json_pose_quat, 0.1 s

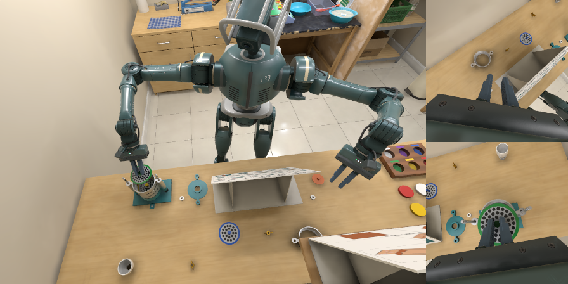R 492 -436 203, 48 12 -87, 25 -97 1, 13. L 485 325 318, 38 -29 -87, -60 -80 1, 20. Base. Camera 815 -16 983, -55 -13 -83, -15 99 -6
{"right": {"position": [0.492, -0.436, 0.203], "rotation": [0.027, -0.958, -0.125, -0.255], "gripper": 0.013}, "left": {"position": [0.485, 0.325, 0.318], "rotation": [0.082, 0.919, -0.304, 0.236], "gripper": 0.020}, "base": [0.000, 0.000, 0.000]}

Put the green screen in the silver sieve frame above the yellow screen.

{"right": {"position": [0.506, -0.431, 0.182], "gripper": 0.000}, "left": {"position": [0.486, 0.325, 0.317]}}
